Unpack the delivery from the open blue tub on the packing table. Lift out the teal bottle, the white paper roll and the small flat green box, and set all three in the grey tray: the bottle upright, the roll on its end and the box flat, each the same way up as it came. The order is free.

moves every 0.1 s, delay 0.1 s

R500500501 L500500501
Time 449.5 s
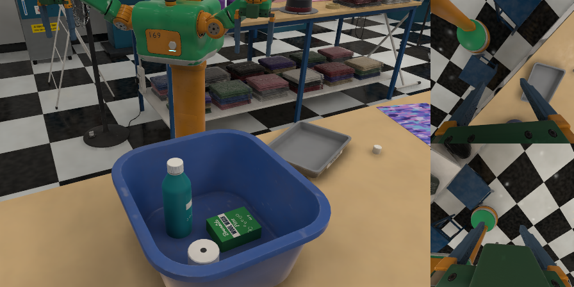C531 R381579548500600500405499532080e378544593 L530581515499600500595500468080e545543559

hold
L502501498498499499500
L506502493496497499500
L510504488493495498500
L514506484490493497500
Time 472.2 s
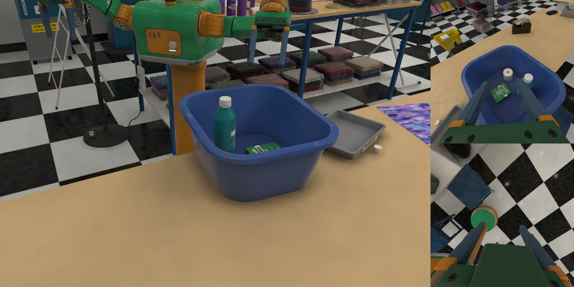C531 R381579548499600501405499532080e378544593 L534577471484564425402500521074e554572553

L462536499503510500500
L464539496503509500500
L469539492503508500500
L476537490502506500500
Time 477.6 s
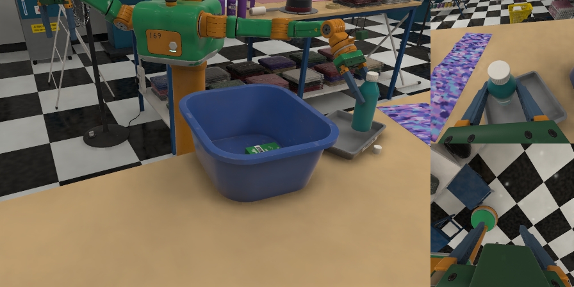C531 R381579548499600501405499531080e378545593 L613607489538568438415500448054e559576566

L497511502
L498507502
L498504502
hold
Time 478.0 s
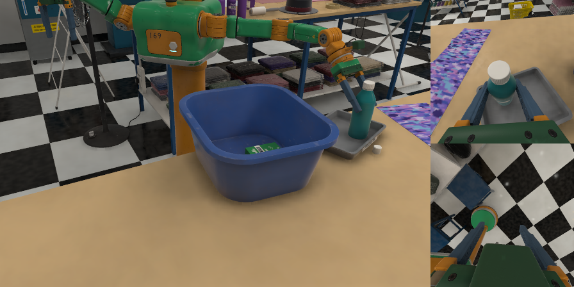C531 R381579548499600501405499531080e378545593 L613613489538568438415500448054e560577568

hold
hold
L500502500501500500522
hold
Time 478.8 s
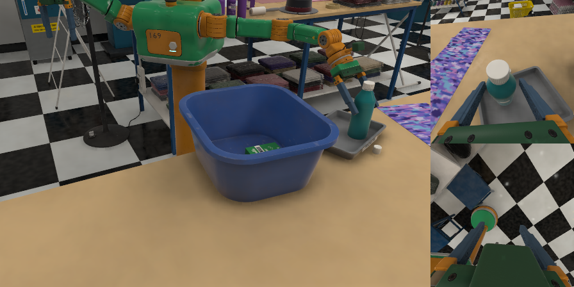C531 R381579548499600501405499531080e378545592 L613614489538568438415500448076e560577568

L504480493496502498500
L505472489495502497500
L504465485493503496500
L496460480492504495500
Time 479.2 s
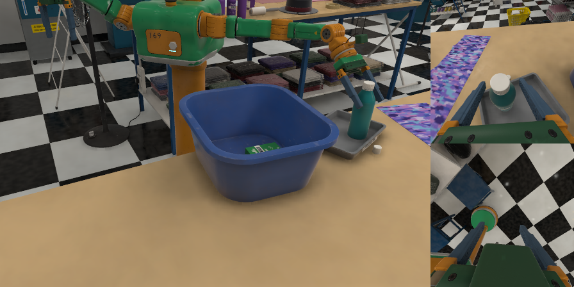C531 R381579548499600501405499531080e378545593 L614606486538565434414500450076e559576564

L487460476492504495500
L474469474493505496500
L462479474495505497500
L455488476497505498500
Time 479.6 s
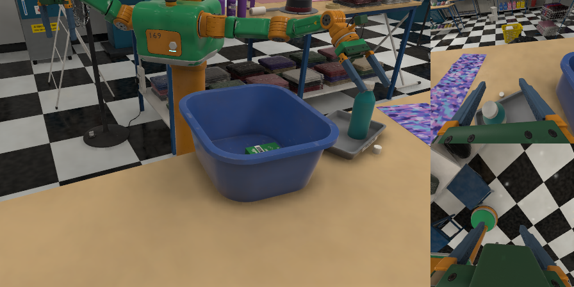C531 R381579548499600501405499532080e378545593 L608591476537556425410500456076e557574559

L453494478499505500500
L451498479500505501500
L451501479500505501500
L451503479500505501500
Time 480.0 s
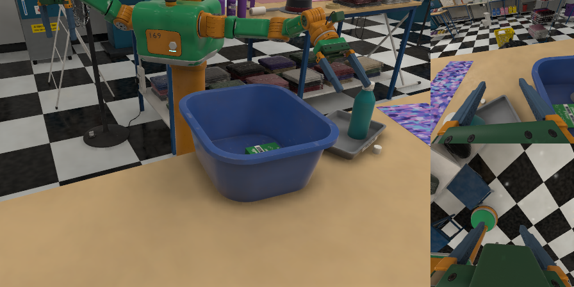C531 R381579548499600501405499532080e378545593 L589588465533554422408500461076e556574557

L451505480501505501500e491497485
L451507480501504500500e490496483
L452509481501504501500e488497481
L453512481502505501500e486499481
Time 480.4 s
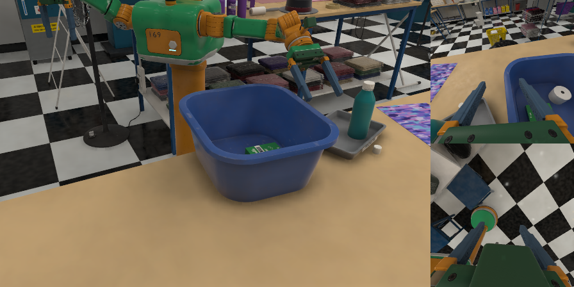C531 R381579548499600501405499531080e378544593 L568590456528555421406501467076e553573551

L454514481502505501500e484499479
L455517481502504501500
L457520482502504501500
L459524483502505501500
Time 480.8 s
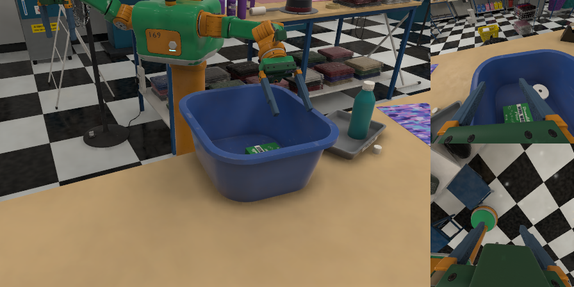C531 R381579548499600501405499531080e378544593 L549597446523558422404500472076e546573542

L462526484502504501500
L466525486502503501500
L470523488502503501500
L476520490
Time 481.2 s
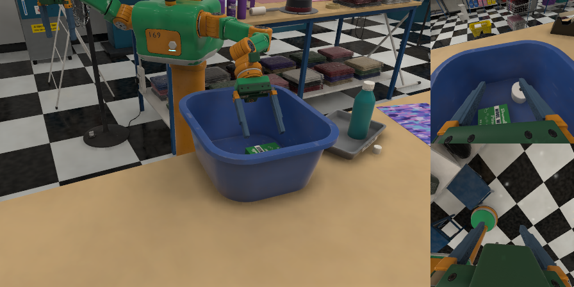C531 R381579548499600501405499531080e378544593 L532608439519561423403500476076e537576533

L480517492501502501500
L484512494
L488509496501502500500
L494505499
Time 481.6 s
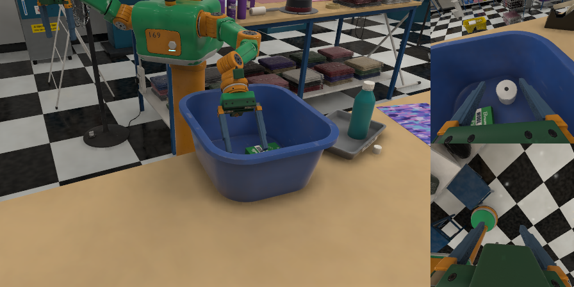C531 R381579548499600501405499531080e378544593 L523616434516563424402500479076e528578529

L498501501
hold
hold
L500507501500500500504
L499514501500501500500
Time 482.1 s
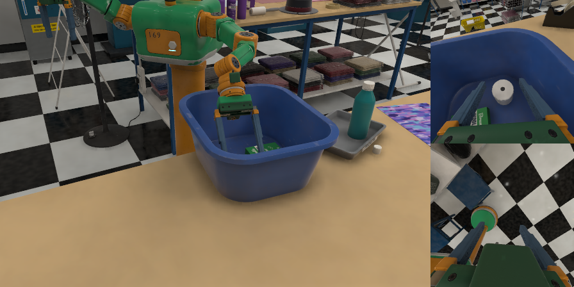C531 R381579548499600501405499532080e378544593 L522617433515563424402500480076e527579528

L498517501
L499517501
L500515502
L500510502
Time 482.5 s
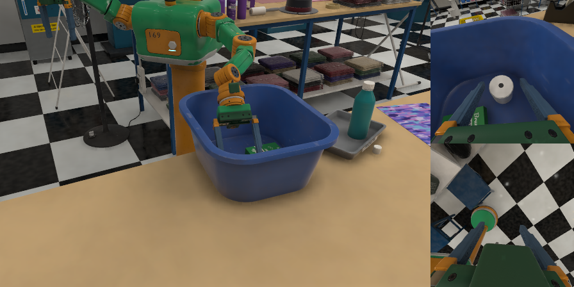C531 R381579548500600501405499531080e378544593 L521624433515563424402500481080e526582528

L500505502
hold
hold
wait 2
L500500502500500500460
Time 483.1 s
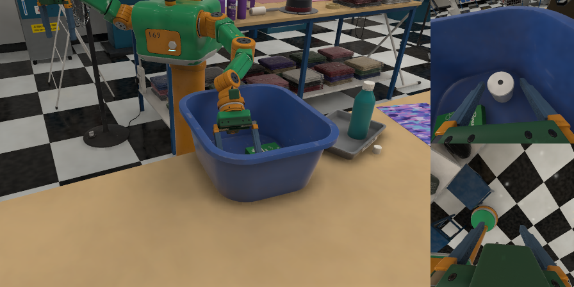C531 R381579548500600501405499531080e378544593 L521627433515563424402500481080e525583528

L500500502500500500460
L500499502500500500460
L500499502499500500460
L500499502499500500490
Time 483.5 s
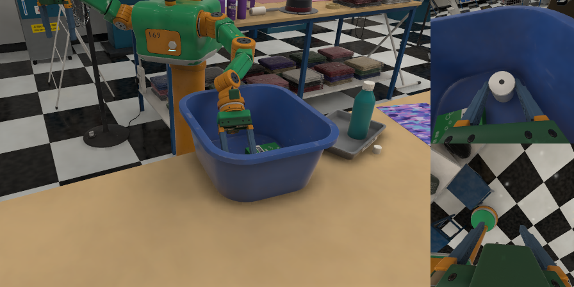C531 R381579548500600501405499531080e378544593 L522627433515563424402500481054e525583528

L499499502500500500490
L500494502500500500490
L502484504
L507475507500499500500
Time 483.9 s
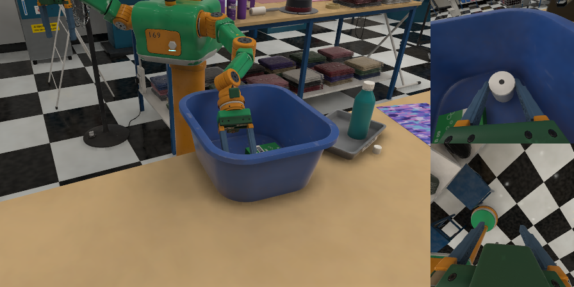C531 R381579548500600501405499531080e378544593 L522625433515563424402500481054e526583528

L513469511
L518464516500498500500
L524461520500497500500
L528462523500496500500
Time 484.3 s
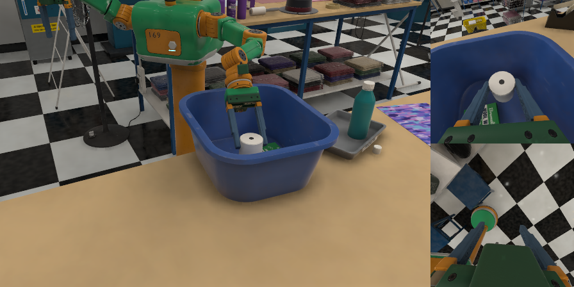C531 R381579548500600501405499531080e378544593 L528611438516563424402500479054e533578531

L530464526500496500500
L531466528500495500500
L532468530500495500500
L534471532500494500500
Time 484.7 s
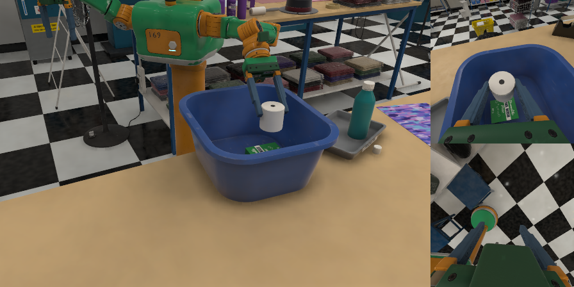C531 R381579548500600501405499532080e378544593 L541596450520563425404500473054e544573540

L535475534501494500500
L536480535501494499500
L536486537500493499500
L537494539500492500500
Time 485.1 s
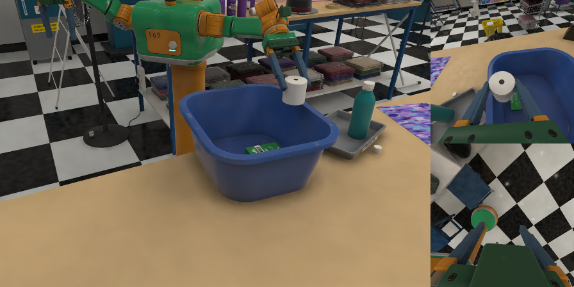C531 R381579548500600501405499532080e378544593 L556586464527563427406500466054e552572550

L538502539501493500500
L538511538501493500500e513510532
Re500501499 L536518536501493500500e509514533
L535524534501493500500
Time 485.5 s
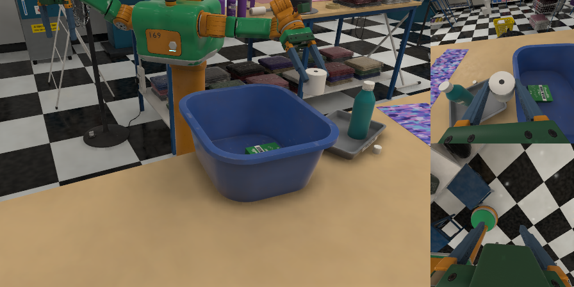C531 R381579548500600501405499532080e378544593 L572588481534562430410500456054e559575564

L535528531501493500500
L534530529501494500500
L533531527501494500500
L531530524501495500500
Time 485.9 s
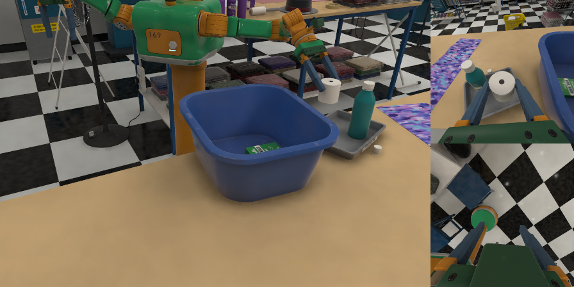C531 R381579548500600501405499532080e378544592 L588600493540563433414500448054e561581579

L528528521500496500500e497510517
L524524518500496500500e497510512
L520520515500497500500
L515517511500497500500
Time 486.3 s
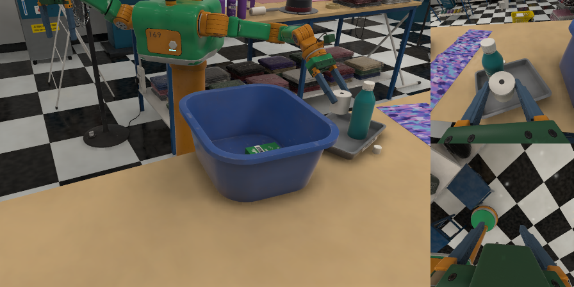C531 R381579548500600501405499531080e378544592 L600612502544563436418500443054e559585588

L511513508
L506508505
L502503503
hold
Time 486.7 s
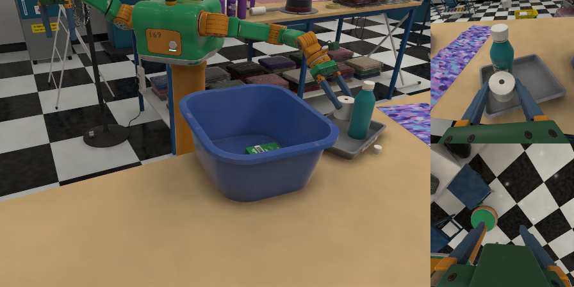C531 R381579548500600501405499532080e378544592 L604618504545563437419500441054e559586589

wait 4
L499499501
hold
hold
L500508501
L500516502
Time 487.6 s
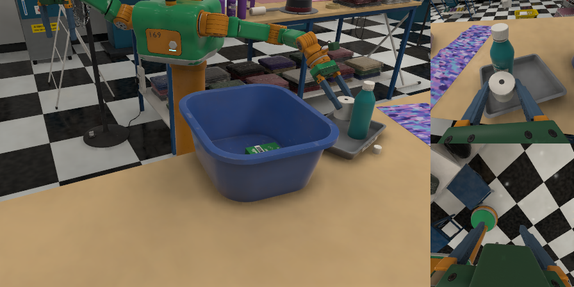C531 R381579548499600501405499531080e378544592 L604618504546563437419500441054e559586589

L500518502
L500515501
L499511501
L499507502
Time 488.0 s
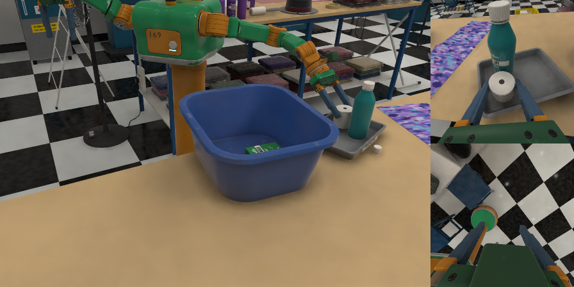C531 R381579548499600501405499531080e378544592 L605626504546563437419500441054e559588590

L499503502
hold
hold
L500501501
L500501501501500500516
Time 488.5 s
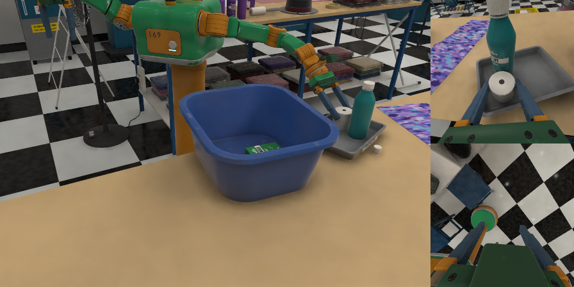C531 R381579548500600501405499532080e378544592 L604627505546562437419500441054e558588590

hold
hold
hold
L499497501499500500500
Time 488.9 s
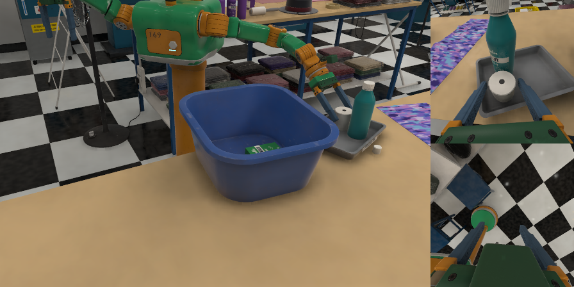C531 R381579548499600501405499531080e378544592 L605627505546563437419500441070e559588589

L500488500
L499478499498501499500
L493470495498502498500e501497499
L487465490497503498500e501498497
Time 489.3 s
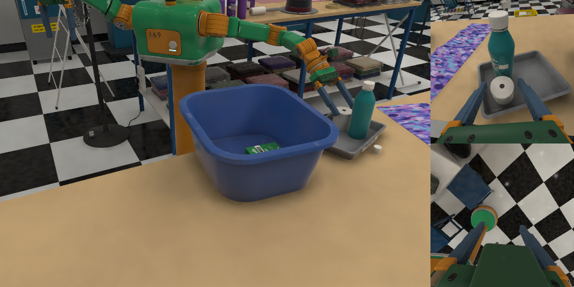C531 R381579548499600501405499532080e378544592 L604621504546562436418500442070e559587590

L478463484497504498500
L470463478498505499500
L466466474499506499500
L463471472499506499500
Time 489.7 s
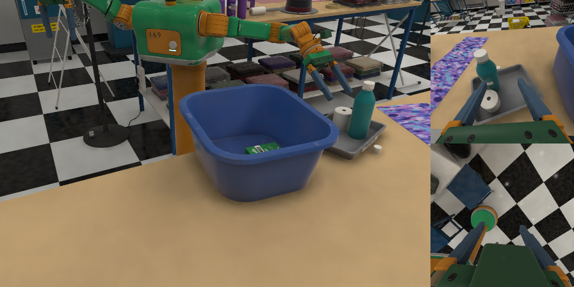C531 R381579548499600501405499532080e378544592 L594605496542559431415500448070e560584586

L462474470499506500500
L461478468499507500500
L460482467499507500500
L460485465500507501500
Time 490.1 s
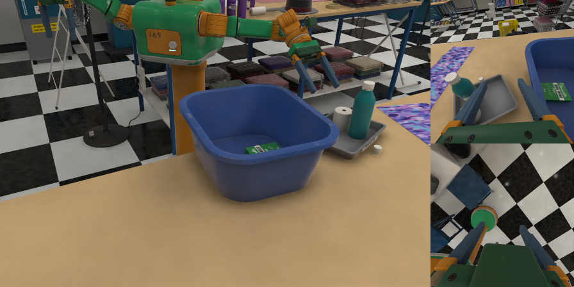C531 R381579548499600501405499531080e378544592 L577595482536559428410501456070e561579574

L461490464501508501500
L460494463501508501500
L461500464501507501500
L462506464502507501500
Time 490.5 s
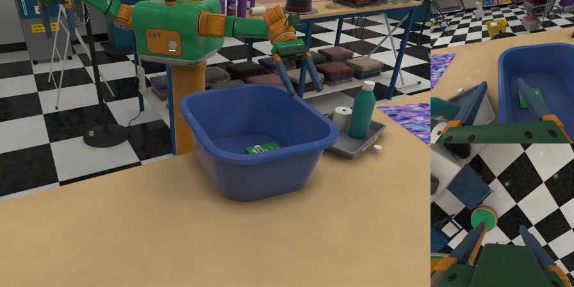C531 R381579548499600501405499531080e378544593 L560592465527561426406500465070e556574557

L464512465503507501500
L466517466503507501500e475493469
L469521470503506501500
L474521475503505501500
